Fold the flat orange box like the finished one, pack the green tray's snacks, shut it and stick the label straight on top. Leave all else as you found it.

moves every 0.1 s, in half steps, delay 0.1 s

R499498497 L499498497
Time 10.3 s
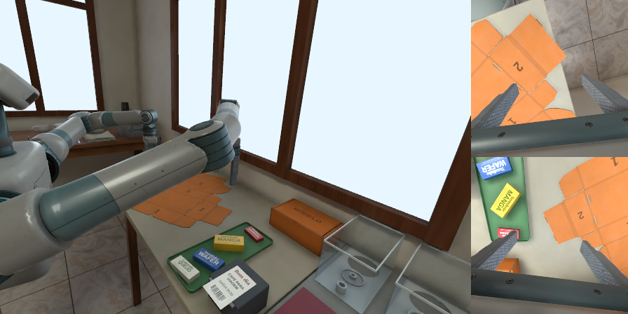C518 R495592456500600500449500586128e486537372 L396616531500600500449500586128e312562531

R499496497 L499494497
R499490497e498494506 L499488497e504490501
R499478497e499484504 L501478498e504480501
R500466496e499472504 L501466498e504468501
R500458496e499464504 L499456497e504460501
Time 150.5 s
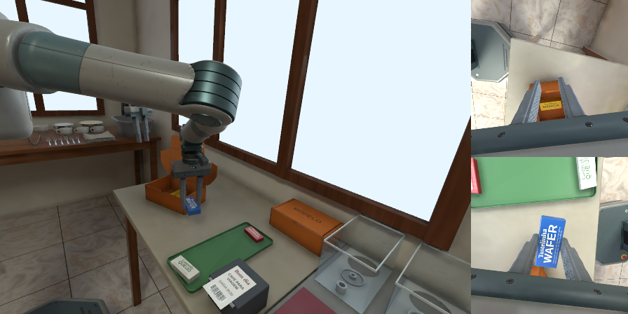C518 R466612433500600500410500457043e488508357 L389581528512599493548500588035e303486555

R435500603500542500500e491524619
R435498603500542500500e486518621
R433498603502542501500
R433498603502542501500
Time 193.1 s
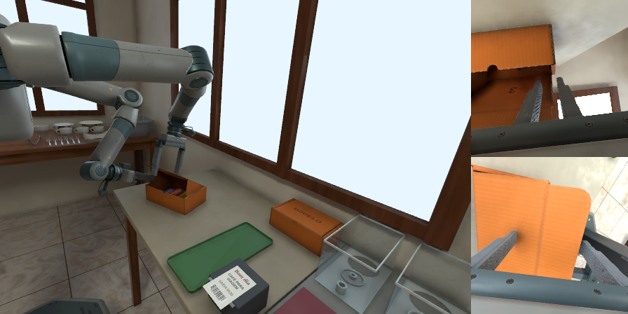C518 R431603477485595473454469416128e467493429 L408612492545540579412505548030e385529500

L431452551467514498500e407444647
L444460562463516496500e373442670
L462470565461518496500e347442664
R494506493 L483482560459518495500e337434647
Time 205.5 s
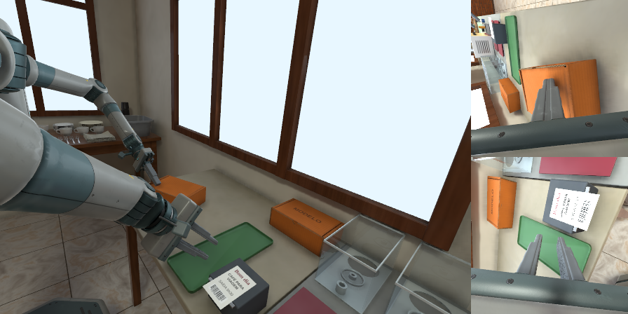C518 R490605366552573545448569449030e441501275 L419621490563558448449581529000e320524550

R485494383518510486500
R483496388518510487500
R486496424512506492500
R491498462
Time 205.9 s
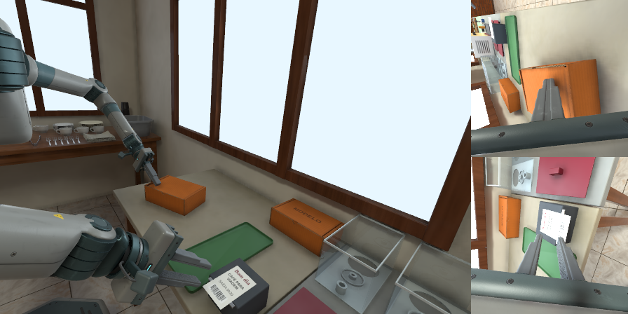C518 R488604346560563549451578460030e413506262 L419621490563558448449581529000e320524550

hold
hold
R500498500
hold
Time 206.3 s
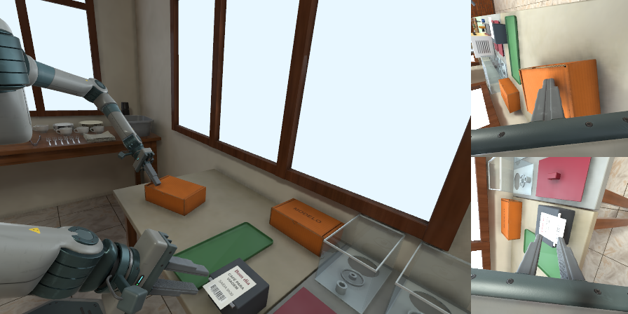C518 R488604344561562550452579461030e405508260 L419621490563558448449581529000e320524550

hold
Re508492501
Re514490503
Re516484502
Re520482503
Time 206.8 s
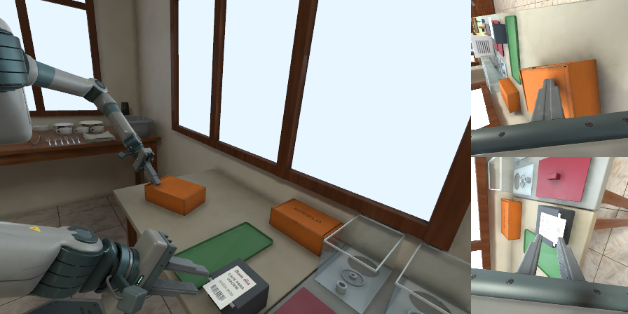C518 R488604344561562550452579461030e406507260 L419621490563558448449581529000e320524550

Re522480504
Re522480504
Re525484507
Re523484507
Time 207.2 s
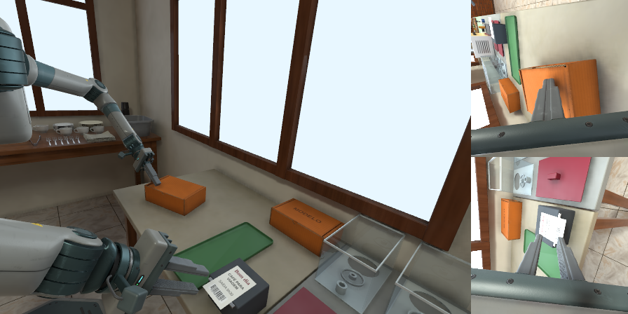C518 R488604344561562550452579461030e409504261 L419621490563558448449581529000e320524550

Re529480509
Re531478510
Re532478512
Re534478513
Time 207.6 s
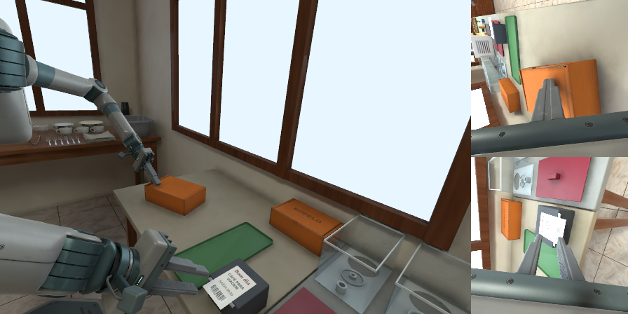C518 R488604344561562550452579461030e413501262 L419621490563558448449581529000e320524550

Re535476514
Re535474514
Re539476517
Re539474517
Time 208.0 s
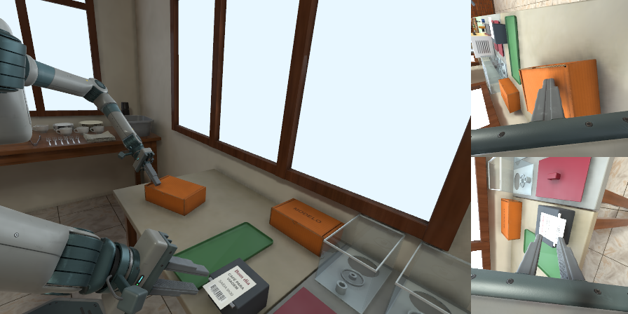C518 R488604344561562550452579461030e419497264 L419621490563558448449581529000e320524550

Re543474521
Re542474520
Re543478523
Re544480525
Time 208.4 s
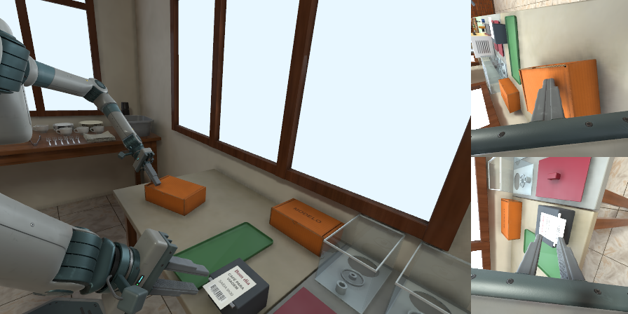C518 R488604344560562550452578461030e426492267 L419621490563558448449581529000e320524550

Re542480525
Re538480523
Re538486525
Re538484525
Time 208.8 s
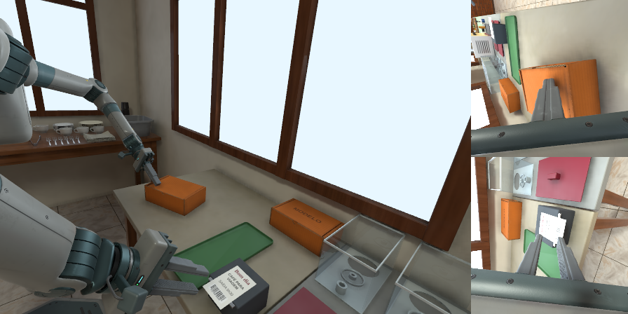C518 R488604344560562550452579461030e433488271 L419621490563558448449581529000e320524550

Re536486524
Re534486524
Re530490522
Re531492525
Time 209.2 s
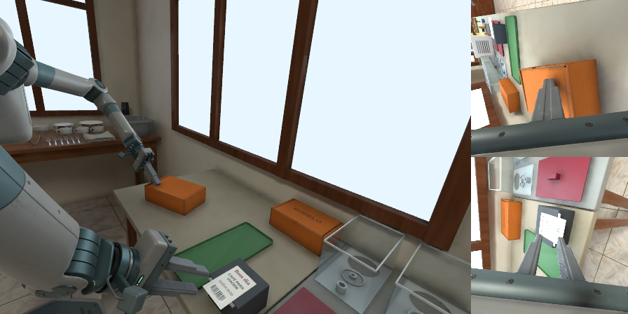C518 R488604344560562550452578461030e439485275 L419621490563558448449581529000e320524550

Re531492525
Re529494524
Re524492520
Re524492520
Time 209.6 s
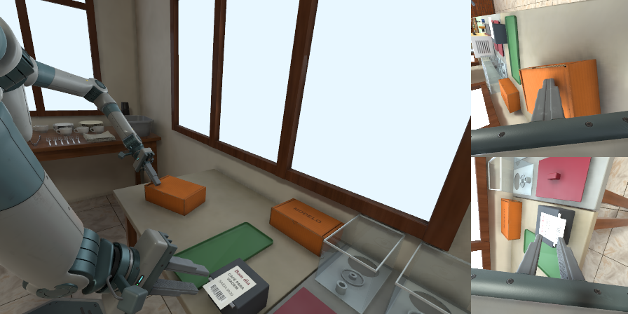C518 R488604344561562550452579461030e444483279 L419621490563558448449581529000e320524550

Re523494519
Re526496523
Re524496522
Re524496522
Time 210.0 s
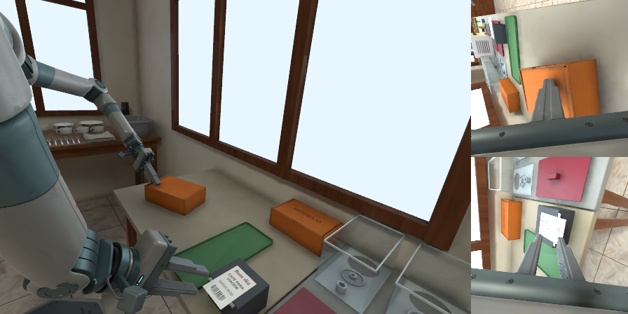C518 R488604344561562550452579461030e448482282 L419621490563558448449581529000e320524550

Re522498521
Re522498521
Re522496521
Re520498521
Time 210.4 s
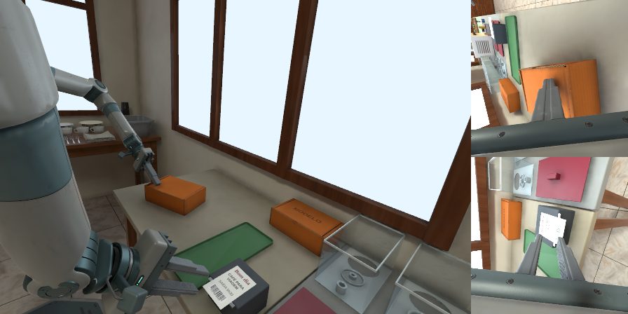C518 R488604344561562550452579461030e452481286 L419621490563558448449581529000e320524550

R499506502502500494500
R503526503513500483500
R505548504521500474500
R507560505527500468500
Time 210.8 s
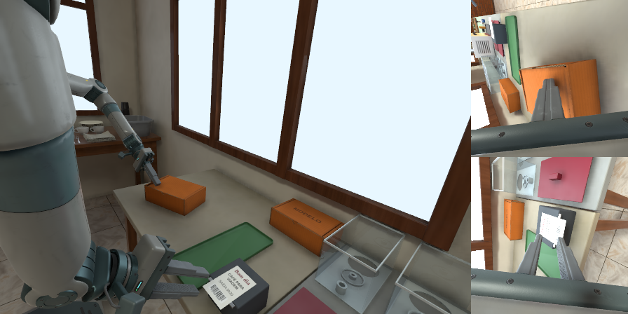C518 R488607344564557552456582464030e455484288 L419621490563558448449581529000e320524550

R509564510527500468500
R518566520524502471500
R528562532517502479500
R541542539509502486500
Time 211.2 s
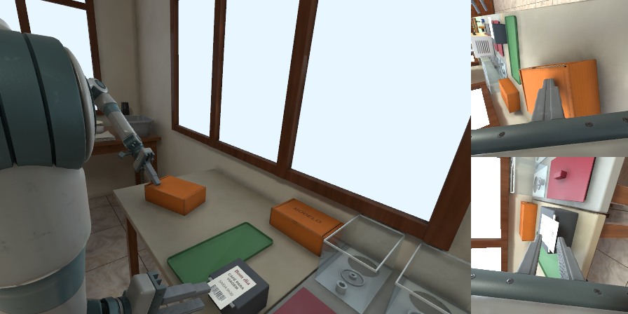C518 R491618346572535560473594478030e457510289 L419621490563558448449581529000e320524550

R543520538
R529504524
R513500511
hold
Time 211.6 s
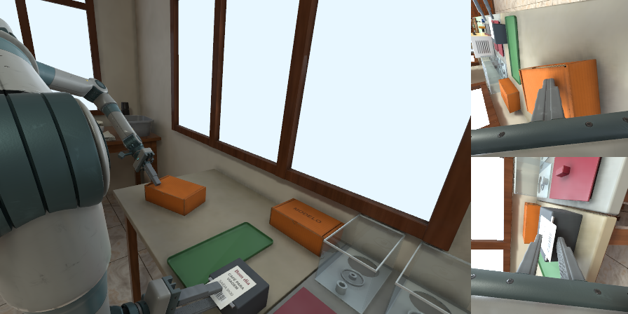C518 R497623352574530560476595481030e458520292 L419621490563558448449581529000e320524550

hold
R498498499
hold
hold
R496498500
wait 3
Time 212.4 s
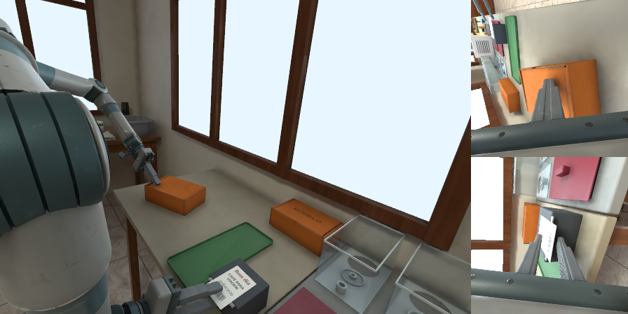C518 R497623352574531560476595481030e458520292 L419621490563558448449581529000e320524550

R497498501500500500470
hold
R496498499
hold
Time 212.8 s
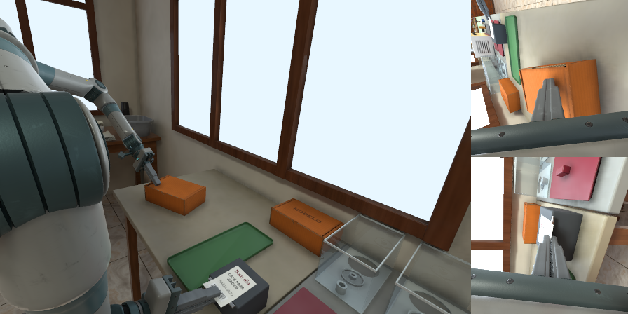C518 R497622352574530560477595481001e458520292 L419621490563558448449581529000e320524550

hold
hold
R494506498
R496492499
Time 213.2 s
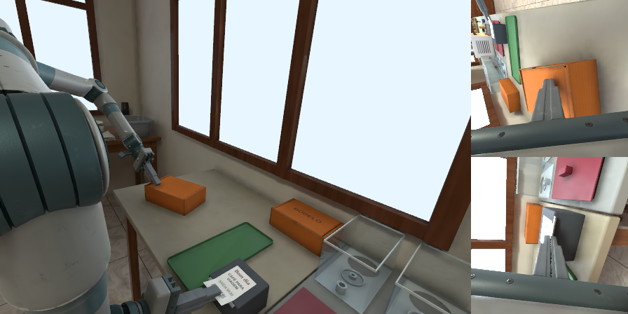C518 R497621352574529560478596482000e458520292 L419621490563558448449581529000e320524550

R499476502
R504456506
R507442509
R509436510
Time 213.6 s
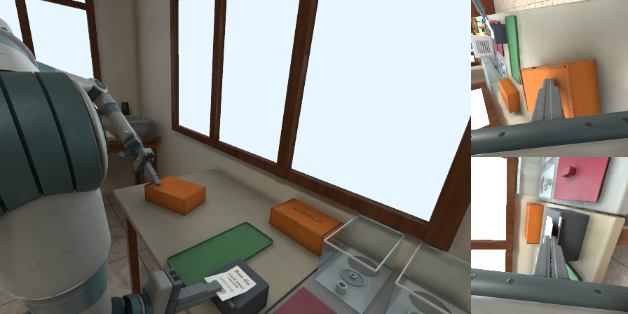C518 R498617353574530560476595481000e458516291 L419621490563558448449581529000e320524550

R511434511
R510426508
R506418507
R501432503
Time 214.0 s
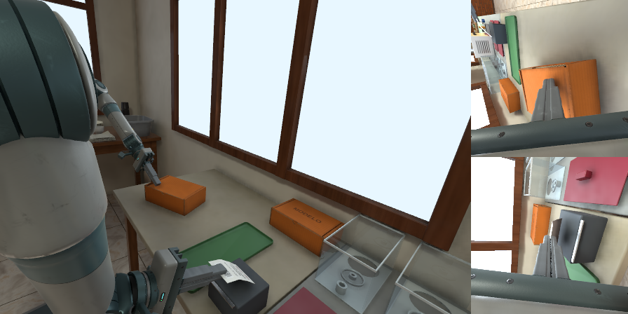C518 R500605354574531560476595480000e458506289 L419621490563558448449581529000e320524550

R497460501
hold
hold
hold
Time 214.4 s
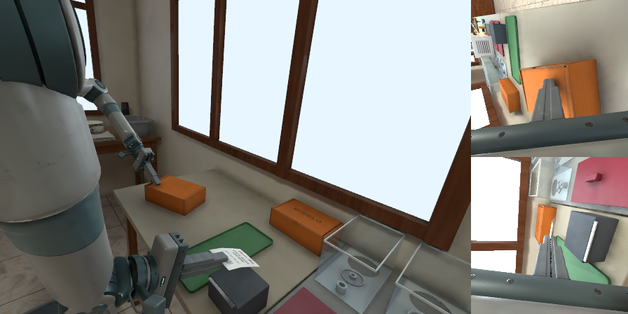C518 R500599354574531560476595480000e457497289 L419621490563558448449581529000e320524550

R481500538500496500500
R464502576500492500500
R451502605500490500500
R446502612500490500500
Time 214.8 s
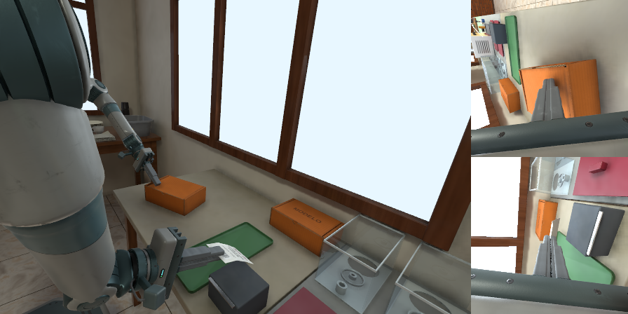C518 R497599362572531562476595480000e457499289 L419621490563558448449581529000e320524550

R446500612500492500500
R448500613500490500500
R450502614500490500500
R454502615500490500500
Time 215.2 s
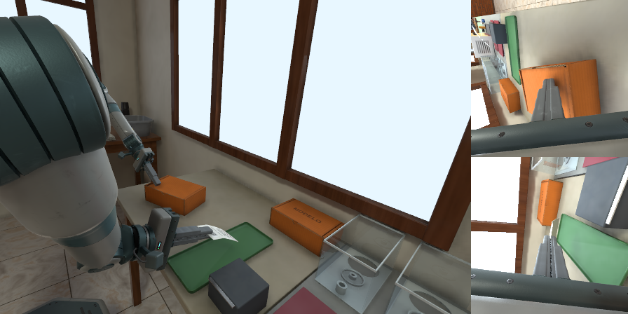C518 R488600382569531565477595478000e459509291 L419621490563558448449581529000e320524550

R458500617500490500500
R459500617500490500500
R460500615500490500500
R460500615500490500500
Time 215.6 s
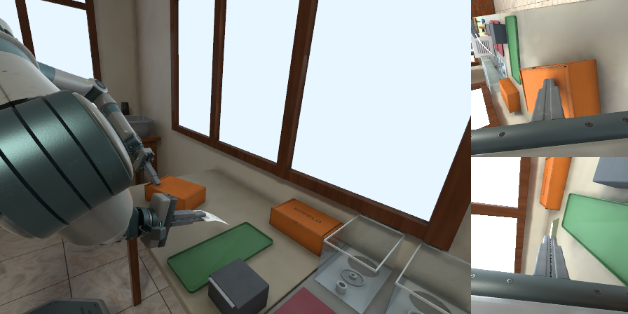C518 R481600402565531569479595477000e460522295 L419621490563558448449581529000e320524550

R458500615500490500500e512580554
R454500615500490500500e512582563
R448500613500490500500e510582568
R443500609502490501500e507582571
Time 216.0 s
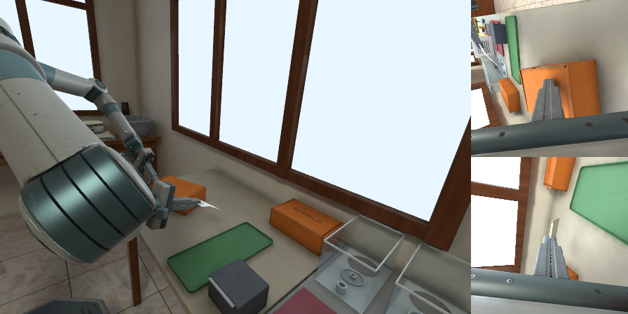C518 R473601425561531573480595476000e463540307 L419621490563558448449581529000e320524550

R438498605502490501500
R435498603500490500500
R432498605500490500500
R434500605500490500500
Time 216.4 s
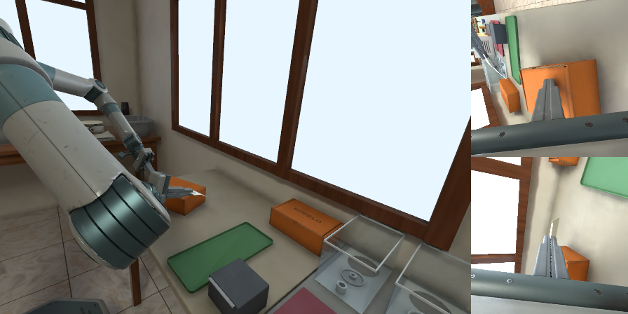C518 R464601441557531576481595475000e463551317 L419621490563558448449581529000e320524550

R437502604500490500500e495568597
R438502605500490500500e493562602
R440502608500490500500e492558606
R442504606500490500500e487552606
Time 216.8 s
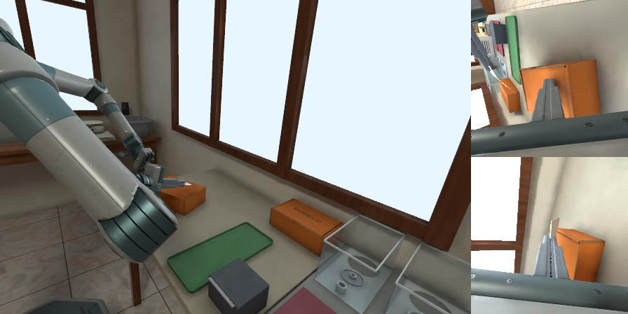C518 R453601460552531579483595474000e462563333 L419621490563558448449581529000e320524550

R446504608500490500500
R446506608500490500500
R445508610500490500500
R450506603500492500500e480530602
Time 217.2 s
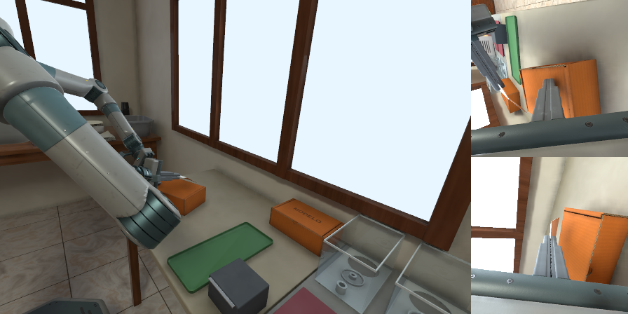C518 R444602479548531582485595473000e459572351 L419621490563558448449581529000e320524550

R464504572500494500500
R482500536
R495500509
hold
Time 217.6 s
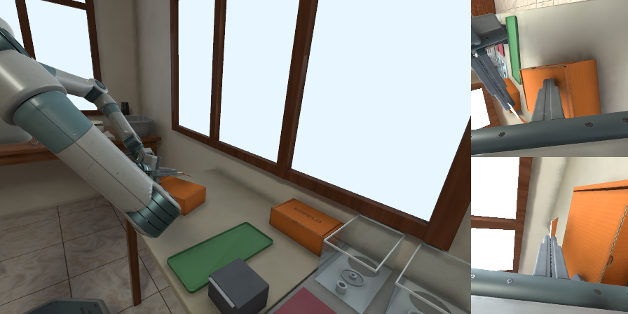C518 R438603491546531584486595473000e456577365 L419621490563558448449581529000e320524550

hold
hold
hold
R501500496
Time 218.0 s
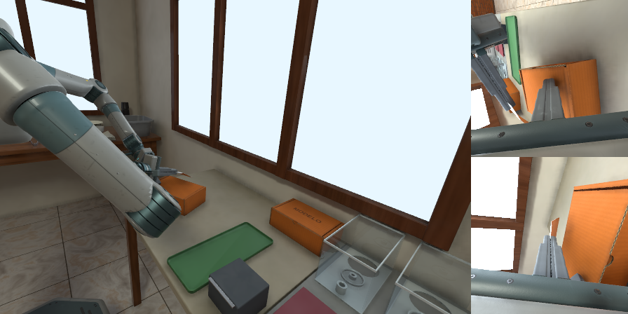C518 R438603491545531584486595473000e456577365 L419621490563558448449581529000e320524550

hold
hold
hold
R495508490
R490520481
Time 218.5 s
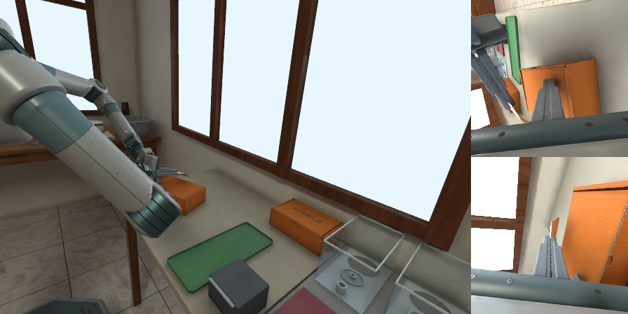C518 R439603491545531584486595473000e456576365 L419621490563558448449581529000e320524550

R486528475
R488530476
R490532477
R491534479
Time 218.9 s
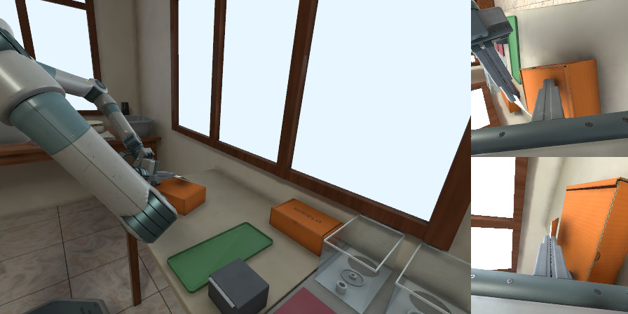C518 R436608487545531584486595473000e454579361 L419621490563558448449581529000e320524550

R490536481
R491538484
R494538487
R495538490e491506495
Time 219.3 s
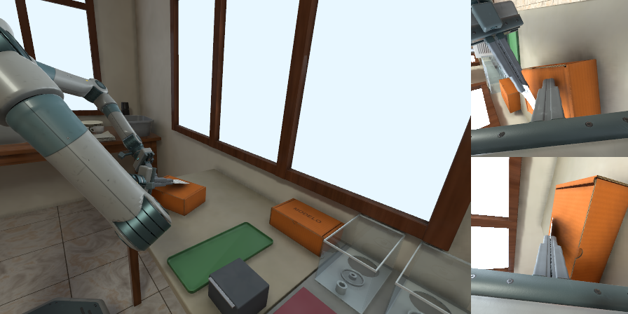C518 R435614484545531584486595473000e452581358 L419621490563558448449581529000e320524550

R496526494
hold
hold
hold
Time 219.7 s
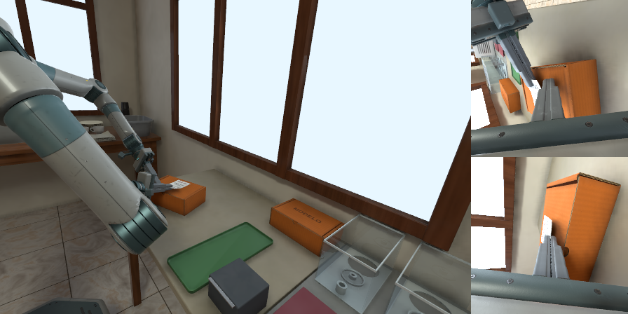C518 R435619483545531584486595473000e450582358 L419621490563558448449581529000e320524550

hold
hold
hold
R496498499
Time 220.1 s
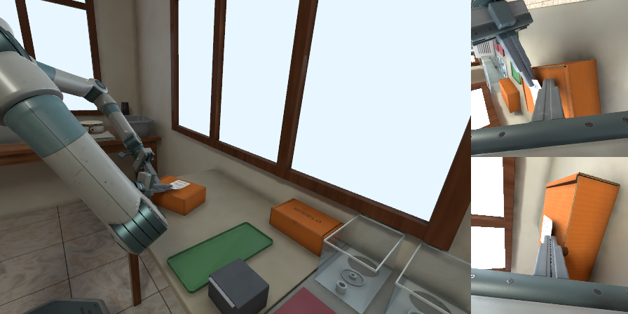C518 R435619483545531584486595473000e450582358 L419621490563558448449581529000e320524550

hold
hold
R496494499500498500513
R497492497
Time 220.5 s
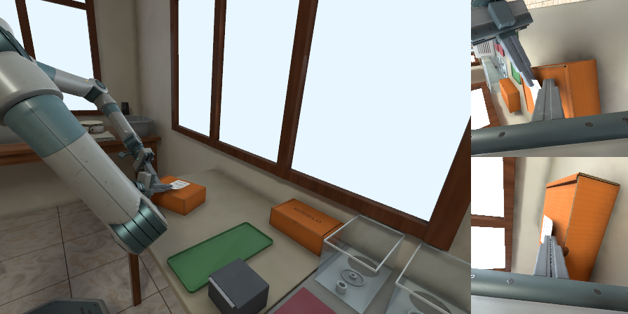C518 R435619483546531584486595473000e450582358 L419621490563558448449581529000e320524550

R493492491
R488496480
R482496468
R481494461497502501500
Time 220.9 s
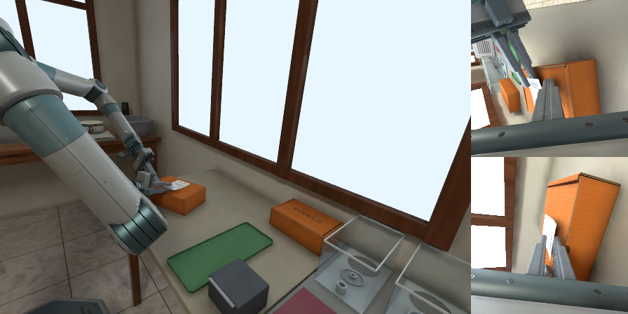C518 R434618482545531584486595473013e450581357 L419621490563558448449581529000e320524550

R493486480489502506500
R506474511478500513500
R524470548475500514500e544466568
R535478571479500511500e541466582
